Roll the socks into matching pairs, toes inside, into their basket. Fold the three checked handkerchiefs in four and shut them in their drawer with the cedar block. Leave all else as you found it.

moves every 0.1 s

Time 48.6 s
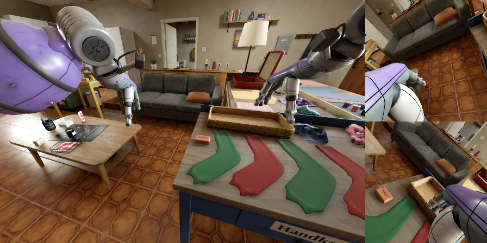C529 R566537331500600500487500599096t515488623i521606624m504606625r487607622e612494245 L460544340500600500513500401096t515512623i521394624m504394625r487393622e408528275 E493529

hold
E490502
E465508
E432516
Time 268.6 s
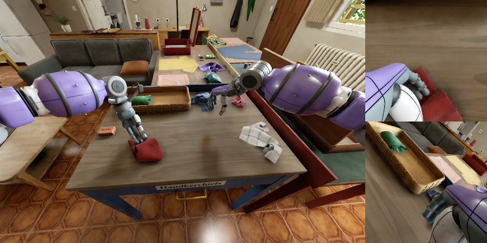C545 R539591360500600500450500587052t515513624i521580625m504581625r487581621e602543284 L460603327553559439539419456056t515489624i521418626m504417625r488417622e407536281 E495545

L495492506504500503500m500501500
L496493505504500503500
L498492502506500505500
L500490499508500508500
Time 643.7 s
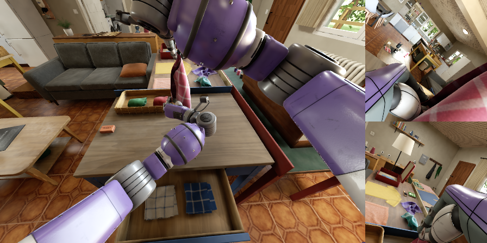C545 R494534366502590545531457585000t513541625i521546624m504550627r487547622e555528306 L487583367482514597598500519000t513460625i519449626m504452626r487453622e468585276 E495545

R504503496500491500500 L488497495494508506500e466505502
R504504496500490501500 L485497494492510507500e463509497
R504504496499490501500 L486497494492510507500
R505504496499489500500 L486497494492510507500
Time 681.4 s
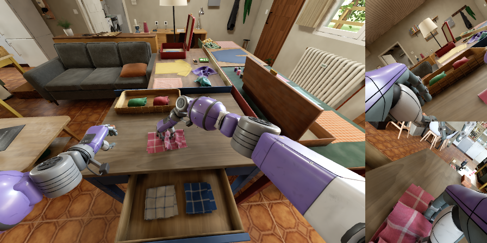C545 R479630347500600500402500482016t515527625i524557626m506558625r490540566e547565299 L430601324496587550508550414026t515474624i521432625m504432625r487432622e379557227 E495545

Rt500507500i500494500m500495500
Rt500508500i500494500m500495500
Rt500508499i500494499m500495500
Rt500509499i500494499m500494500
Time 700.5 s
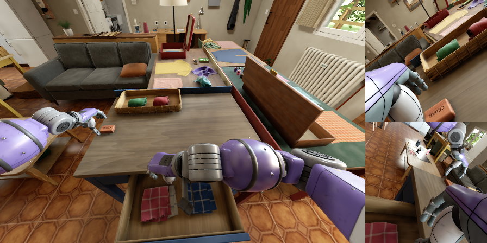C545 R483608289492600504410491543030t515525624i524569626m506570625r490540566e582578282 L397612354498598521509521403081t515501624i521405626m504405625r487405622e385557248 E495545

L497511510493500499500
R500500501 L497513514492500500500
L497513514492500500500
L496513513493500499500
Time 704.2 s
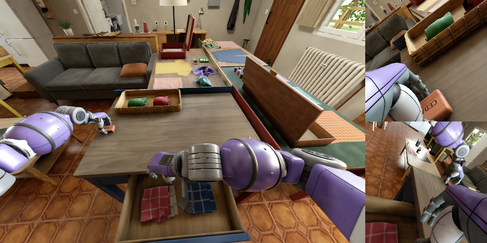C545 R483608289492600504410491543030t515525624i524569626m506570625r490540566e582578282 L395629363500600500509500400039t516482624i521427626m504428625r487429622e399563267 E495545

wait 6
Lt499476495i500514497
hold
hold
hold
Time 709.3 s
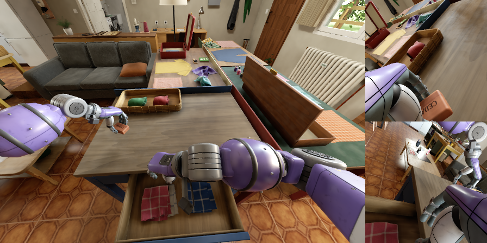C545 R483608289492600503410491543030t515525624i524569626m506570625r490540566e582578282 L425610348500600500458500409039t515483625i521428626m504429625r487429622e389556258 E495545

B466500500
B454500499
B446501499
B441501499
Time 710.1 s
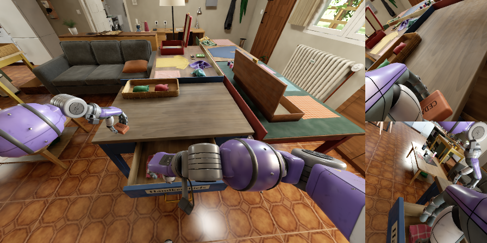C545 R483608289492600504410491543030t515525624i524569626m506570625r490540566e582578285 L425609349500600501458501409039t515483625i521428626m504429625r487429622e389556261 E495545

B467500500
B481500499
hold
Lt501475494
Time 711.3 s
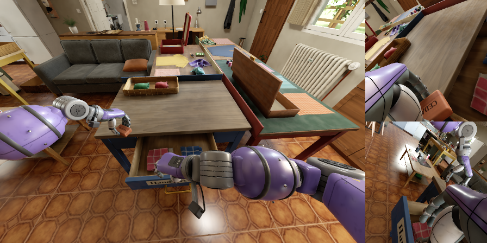C545 R488610290487599508413485547026t515526624i524566626m506568625r490540566e590579276 L429610346500600500451500413039t515483625i521428626m504429625r487429622e389557257 E495545

R527512506506507509500t500504500i500494500m500496500 L521502484500511500500
R527513507506508509500t500504500i500494500m500496500 L520503483500512500500
R526513506506508510500i500494499m500496500 L520503483499512500500
R526513505506508509500t500504500i500494499m501496500 L521502484499511500500
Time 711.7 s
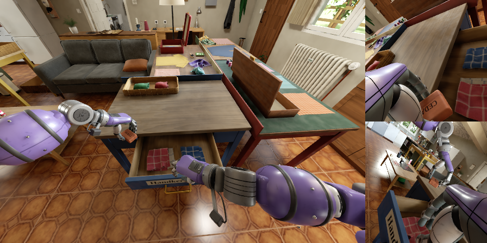C545 R500616294473594520424466555013t515532624i524558625m506563625r490540566e605577259 L439611338500600500435500424039t515483625i521428626m504429625r487429622e388557255 E495545

R526513505506508509500t500504500i500494500m501496500 L522503484500511500500
R522512502506506508500t500504500m500496500 L525505485500512500500
R519512499506506506500t500504500i500495500m500495500 L529507487500513500500
R516511498506506506500t500504500m500495500 L531508488499513500500
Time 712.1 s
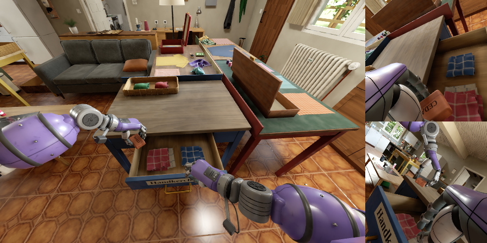C545 R509621295465588531434453558003t515536624i524552626m506557625r490540566e612576244 L451614331500600500422500437039t515483625i521428626m504429625r487429622e389559256 E495545

R516511498506506506500t500504500m500495500 L531508488499513500500
R516511498506505506500t500504500m500495500e501505463 L531508488500513499500e509505510
R516511498507505506500t500504500m500495500e496508458 L530508488500512499500
R515511498507506506500t500501500i499499500m500499500 L530508488500512500500
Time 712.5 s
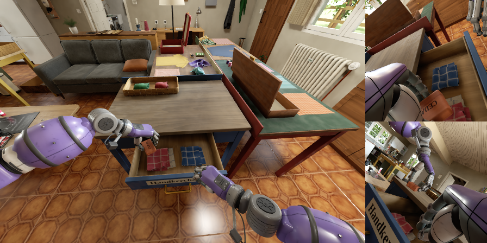C545 R516625294460581542443442558000t515540625i524551625m507552625r490540566e612578228 L464617326500600500412500453039t515483625i521428626m504429625r487429622e394562260 E495545

R515511497506506506500t500508497i499495498m499497498r500500499 L531508488500513500500
R516511497506506506500t501516494i498492497m499493496r500500497 L532508487500513500500
R517512498506506505500t502521491i497489496m499491495 L531509488500513500500m500510496
R515515497506507504500t502512496i498494498m500495498r500500497 L529514491500512500500
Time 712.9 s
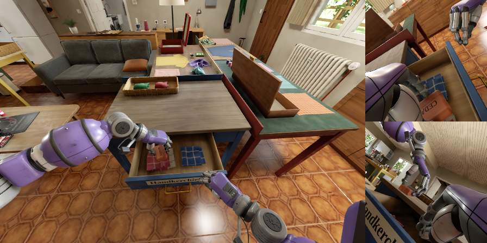C545 R522630294457574552453433557000t515544623i524549625m506550624r490541563e595588199 L478622321500600500404500471039t515483625i521428626m504429625r487429622e400567266 E495545

R510516496506507504500t500502499i499498499m500499500r500500497 L528520495500510500500
R506514496506506504500i499499499m500500501 L527522497500509500500
R505514497507506504500t500501499i500499499r500500497 L527523497500509500500
R506514497507507504500r500501498e460507491 L527523497500509500500
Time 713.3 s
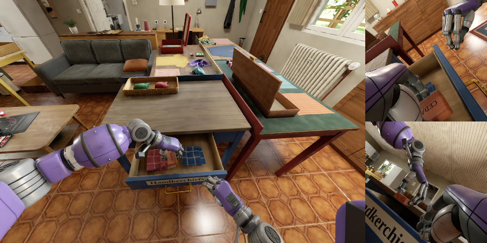C545 R526636292458566563463425554000t515542624i524550625m506551625r490541560e568594184 L490631319500600500401500485039t516483625i521428625m504429625r487429622e409573270 E495545

R505513497506506504500m500500499r500501499e475505497 L525520497500508500500
R503508498503504503500r500501501 L516513498500505500500
Rt501503500i499498500m500499500r500500501
R499500501500500500500m500499500 L500500500
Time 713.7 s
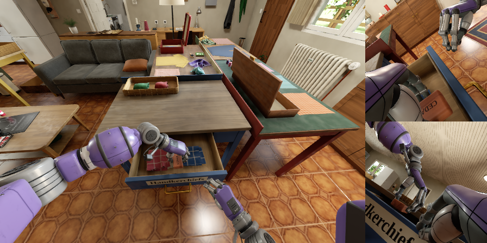C545 R527638292459562567468421553000t515542624i524550625m506551625r490541560e561595183 L495636319500600500400500491039t516483625i521428625m504429625r487429622e416576273 E495545

hold
R500500500t500503499 L500501500
Ri499498499 L500508500
L501515500
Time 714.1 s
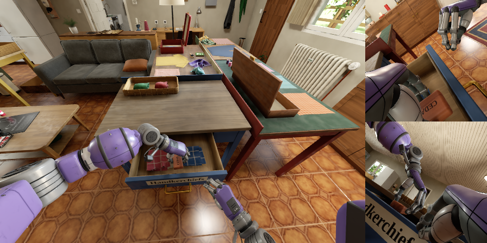C545 R527638292459562567468421553000t515542624i524550626m506551625r490541560e561595183 L495638319500600500400500491039t516483625i521428625m504429625r487429622e416576273 E495545

L502519500
L502519500
L501519500
L501519500e506504499
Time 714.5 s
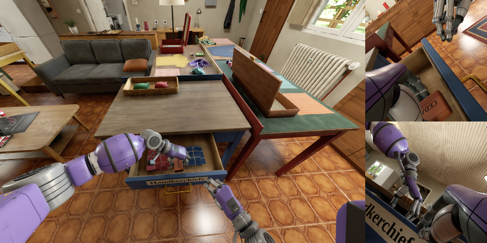C545 R527638292459562567468421553000t515542624i524550625m506551625r490541560e561595183 L496646319500600499400500491039t516483625i521428625m504429625r487429622e419580272 E495545

L501518500
L501515500
L500515498
L500515499
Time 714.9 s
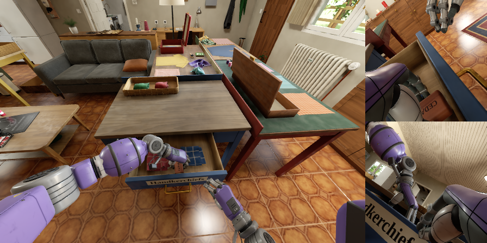C545 R527639292459562567468421553000t515542624i524550625m506551625r490541560e561595183 L496654319500600500400500491039t516483625i521428625m504429625r487429622e422582271 E495545

L501515499
L501514499501500500500
L500511499
L500507499
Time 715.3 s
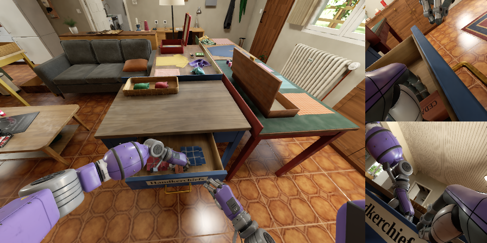C545 R527639292459562567468421553000t515542624i524550625m506551625r490541560e561595183 L496659318500600500400500491039t516483625i521428625m504429625r487429622e424584270 E495545

L500505500
L500505501
L500505500
L500504500
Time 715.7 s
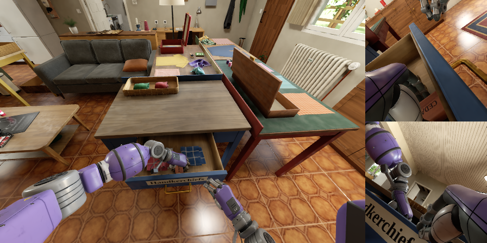C545 R527639292459562567468421553000t515542624i524550625m506551625r490541560e561595183 L496661318500600500400500491039t516483625i521428625m504429625r487429622e425585270 E495545

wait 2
L500500500
hold
Lt499481496i500509498m500507497r501502500
Lt500494499i500503499m500502499r500501500
Lt500501500i500499500m500499500r500499500
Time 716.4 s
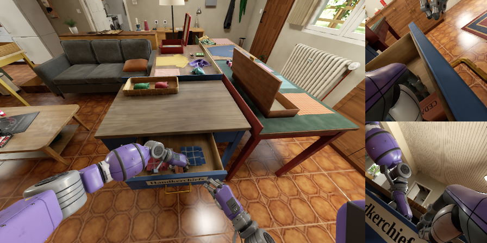C545 R527639292459562567468421553000t515542624i524550625m506551625r490541560e561595183 L496662318500600500400500491040t515483625i521428625m504429625r488429622e425586270 E495545

Lt500501500m500499500r500499500
Lt500501500i500498500m500498500r500498500
Lt500502500i500497500m500498500r500497500
Lt500505500i500493500m500494500r500492500
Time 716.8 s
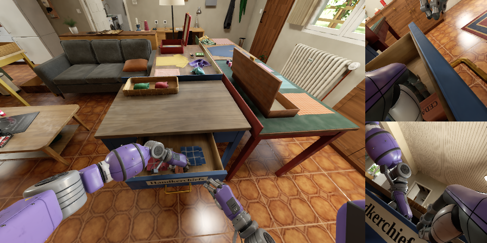C545 R527639292459562567468421553000t515542624i524550625m506551625r490541560e561595183 L496662318500600500400500491044t515485625i521426625m504427625r487428622e425586270 E495545

Lt500508500i500490500m500490501r500488500
Lt500505500
Lt500502500m500494500
hold
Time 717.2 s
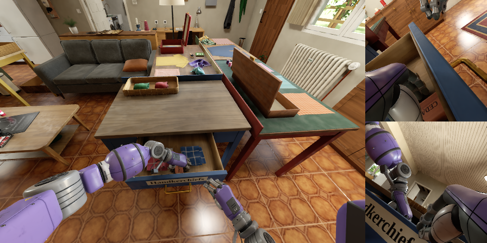C545 R527639292459562567468421553000t515542624i524550625m506551625r490541560e561595183 L496662318500600500400500491060t515492625i521416625m504417626r487416622e425586270 E495545

hold
hold
Lt500499500
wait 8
L500495500
L500489500
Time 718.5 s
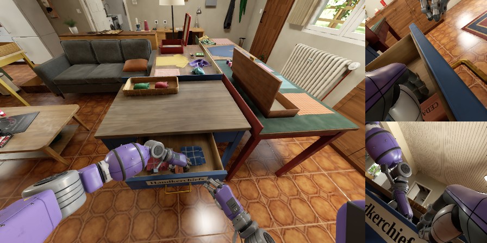C545 R527639292459562567468421553000t515542624i524550625m506551625r490541560e561595183 L496660318500600500400500491060t515491625i521416625m504416625r487415622e425585270 E495545

L500487501
L500487501
L500487500
L500487500
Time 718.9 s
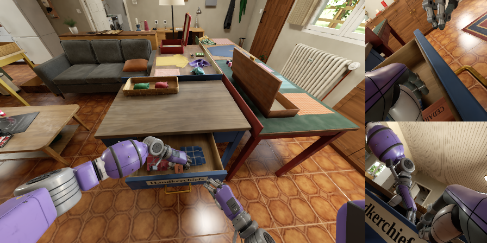C545 R527639292459562567468421553000t515542624i524550625m506551625r490541560e561595183 L496654318500600501400500491060t515491625i521416625m504416625r487415622e422583270 E495545

L498480501
L496473501499499500500e487487505
L496469501500498500500
L496470501
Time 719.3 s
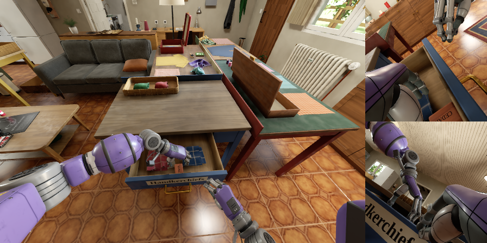C545 R527638292459562567468421553000t515542624i524550625m506551625r490541560e561595183 L495644319500600501401500489060t515491625i521416625m504416625r487415622e417579272 E495545

L496469501499499500500
L494470501499497499500
L483474499500492498500
L470476497502488497500
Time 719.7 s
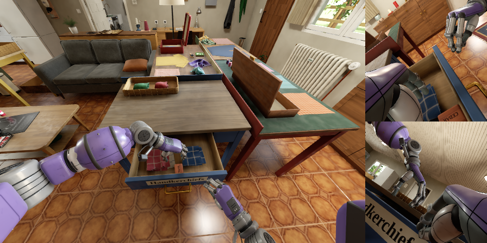C545 R527638292459562567468421553000t515542624i524550625m506551625r490541560e561595183 L489630319502600501402502481060t515491625i521416625m504416625r487415622e410574270 E495545

L465477496502486496500
L464478496501485495500
L465479496501485495500
L464478496502485496500e469480472
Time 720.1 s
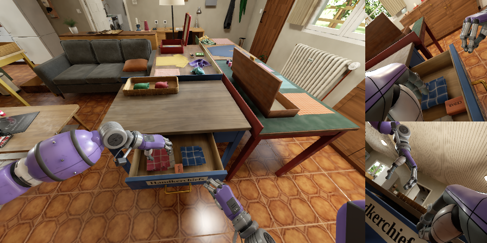C545 R527638292459562567468421553000t515542624i524550625m506551625r490541560e561595183 L474620317508600505409509459060t515491625i521416625m504416625r487415622e395568258 E495545

L464478495502485496500
L463477496501485496500
L465477496501485496500
L467479496501486496500
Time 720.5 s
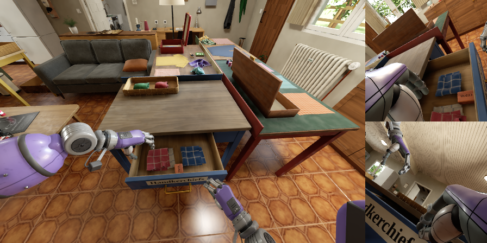C545 R527638292459562567468421553000t515542624i524550625m506551625r490541560e561595183 L459610315512599510421516440060t515491625i521416625m504416625r487415622e384558245 E495545

L480488497501492497500
hold
hold
L500500501
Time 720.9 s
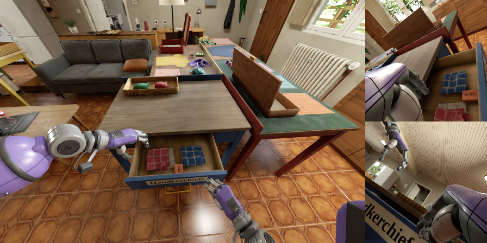C545 R527638292459562567468421553000t515542624i524550625m506551625r490541560e561595183 L455608315514598511425518437060t515491625i521416625m504416625r487415622e381555240 E495545

hold
hold
Re514498503
Re528496505
Re531496507
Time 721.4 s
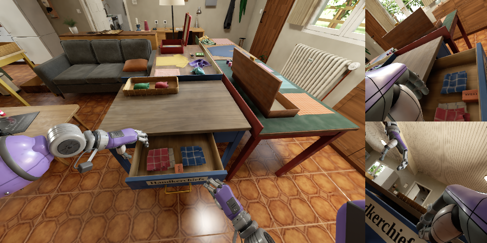C545 R527638292459562567468421553000t515542624i524550625m506551625r490541560e567594184 L455608315513598511425518437060t515491625i521416625m504416625r487415622e381555240 E495545

Re528496508
Re525496509
Re524496510
Re522496511
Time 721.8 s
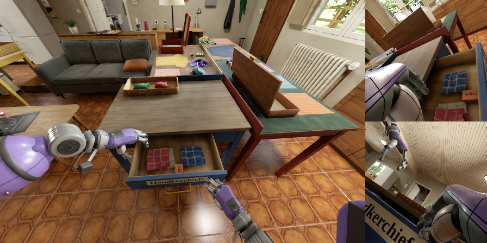C545 R527638292459562567468421553000t515542624i524550625m506551625r490541560e579592188 L455608315513598511425518437060t515491625i521416625m504416625r487415622e381555240 E495545

Re521496511
Re520496512
Re520496513
Re519495514
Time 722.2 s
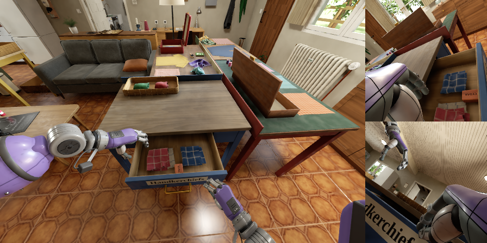C545 R527638292459562567468421553000t515542624i524550625m506551625r490541560e588591193 L455608315513598511425517437060t515491625i521416625m504416625r487415622e381555240 E495545

Re519495515
Re519495517
R496502501501501500500e510499514
R488506502502503501500e493508506
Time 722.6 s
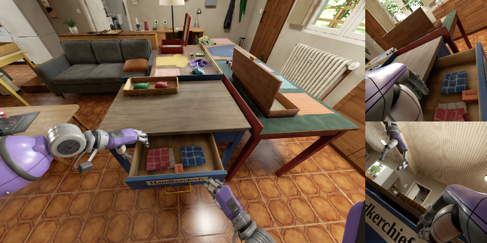C545 R526639292459562568468421553000t515542624i524550625m506551625r490541560e594589200 L455608315513598511425517437060t515491625i521416625m504416625r487415622e381555240 E495545

R482509502502504501500e479515498
R479510502502504501500
R479510502502504502500
R479511502503505502500
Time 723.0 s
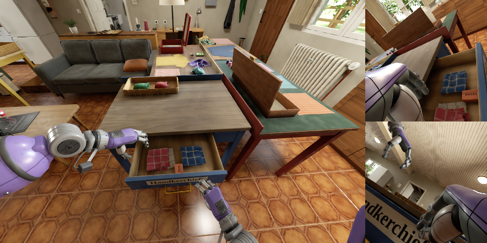C545 R519642293462558572473419552000t515542624i524550625m506551625r490541560e584596199 L455608315513598511425517437060t515491625i521416625m504416625r487415622e381555241 E495545

R480510502503505501500
R479510502502504501500
R481509503501504501500
R489506504501503500500
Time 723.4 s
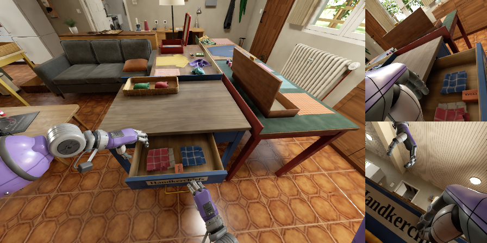C545 R509647294467555577478416550000t515542624i524550625m506551625r490541560e572601199 L455608315513598511425517437060t515491625i521416625m504416625r487415622e381555240 E495545

R494503505500502500500
R496502506
R495502506500502500500
R495502506500502500500
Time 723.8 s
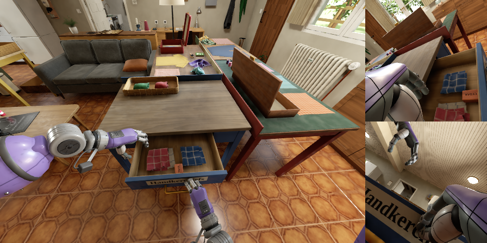C545 R507648297469554578480416551000t515542624i524550625m506551625r490541560e568603200 L455608315513598511425517437060t515491625i521416625m504416625r487415622e381555240 E495545

R495502506500502500500
R495502507
R495502507500501500500
Rt500504499
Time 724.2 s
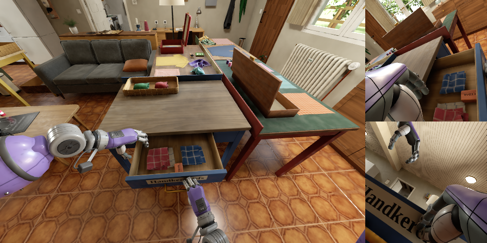C545 R505649298470554579481416551000t515541624i524550625m506549624r490541560e565604202 L455608315513598511425518437060t515491625i521416625m504416625r487415622e381555241 E495545

hold
hold
R499500511
R498500519500501500500
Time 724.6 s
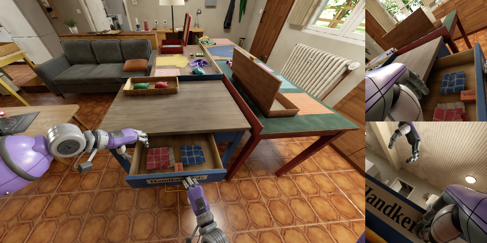C545 R505649300471554579481416551000t515541624i524550625m506548624r490541560e564604203 L455608315513598511425518437060t515491625i521416625m504416625r487415622e381555241 E495545

R498500523
R498500522499501500500
R498500522499501500500t501504498
R498500522
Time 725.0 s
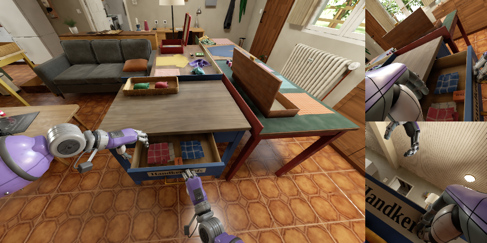C545 R504649308472554579482416551000t515541624i524550625m506548624r490541560e561606208 L455608315513598511425517437060t515491625i521416625m504416625r487415622e381555241 E495545

R498500523500501500500m500502501
R497500522t501503499
R497500522500501500500
R498500522
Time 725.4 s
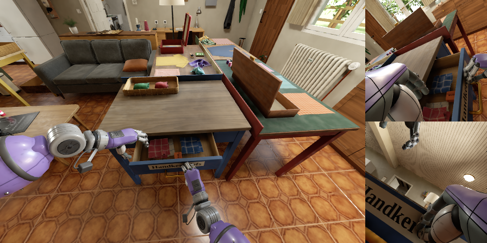C545 R503649316473554580483416551000t515541624i524550625m506548624r490541560e558608214 L455608315513598511425517437060t515491625i521416625m504416625r487415622e381555241 E495545

R498500523499501500500
R498500523
R498500522500501500500
R498500522500501500500
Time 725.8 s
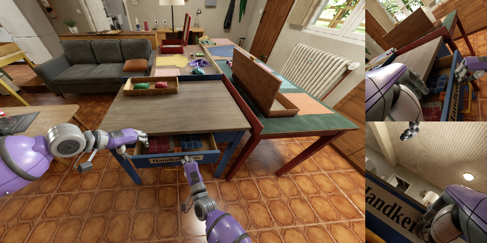C545 R502649326475554580484416552000t515541624i524550625m506548624r490541560e555610220 L455608315513598511425517437060t515491625i521416625m504416625r487415622e381555241 E495545

R498500521
R498500520
R498500518499501500500
R498500519
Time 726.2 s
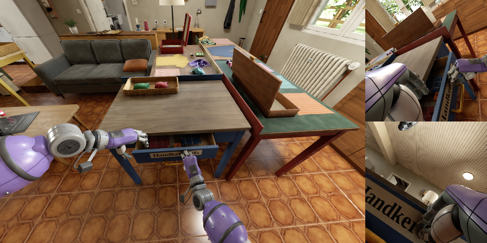C545 R502649333476554580484416552000t515541624i524550625m506548624r490541560e553610226 L455608315513598511425517437060t515491625i521416625m504416625r487415622e381555241 E495545

R498500519500501500500
R498500519
R498500519
R498500519
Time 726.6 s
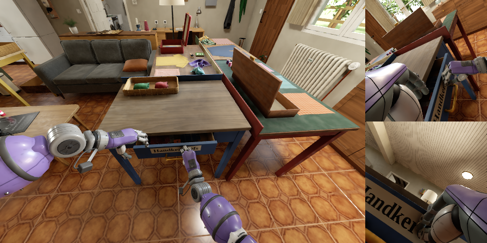C545 R501649340477554581485416552000t515541624i524550625m506548624r490541560e550610233 L455608315513598511425517437060t515491625i521416625m504416625r487415622e381555241 E495545

R497500518499501500500
R497500519
R498500519
R499500518500501500500
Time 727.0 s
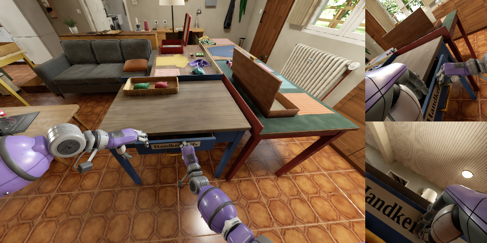C545 R500649347477554581486416552000t515541624i524550625m506548624r490541560e548609239 L455608315513598511425518437060t515491625i521416625m504416625r487415622e381555241 E495545

R499500515
R499500512
R499500511
R499500511
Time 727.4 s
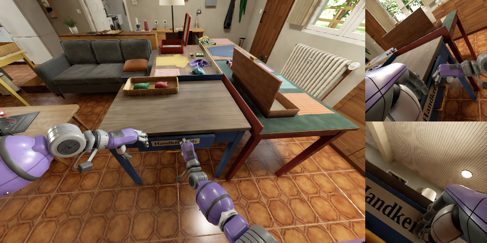C545 R500649351478554581486416552000t515541624i524550625m506548624r490541560e546609244 L455608315513598511425518437060t515491625i521416625m504416625r487415622e381555241 E495545

R499500511
R499500510
hold
R500500504
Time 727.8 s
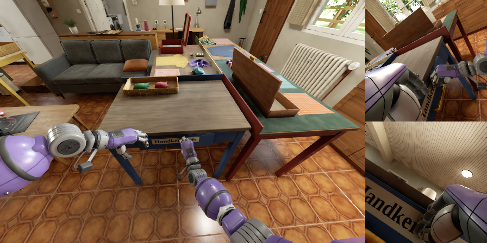C545 R500649355478554581486416552000t515541624i524550625m506548624r490541560e545608247 L455608315513598511425517437060t515491625i521416625m504416625r487415622e381555241 E495545

hold
hold
R500500505
R499500507
R499500507
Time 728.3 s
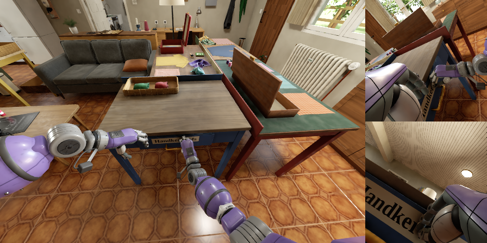C545 R500649356478554581486416552000t515541624i524550625m506548624r490541560e545607248 L455608315513598511425518437060t515491625i521416625m504416625r487415622e381555241 E495545

R499500507
R499500507
R499500507
hold
